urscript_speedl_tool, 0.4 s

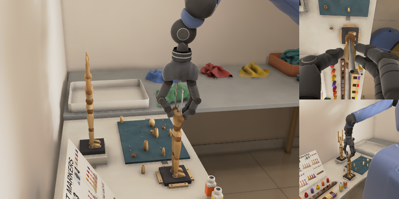R 99 459 994, -2 100 2, 99 2 15, 24, tips 0 -23 176, 15 22 178, -15 23 177. Camera 709, 1 39 92, 100 -2 0

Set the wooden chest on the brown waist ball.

speedl(in_tool([0.000, 0.001, 0.000, 0.00, 0.00, 0.00]), a=5)
rq_move(201)
set_thumb([0.000, -0.031, 0.008])
set_index([0.000, 0.030, 0.006])
set_middle([0.000, 0.023, 0.003])
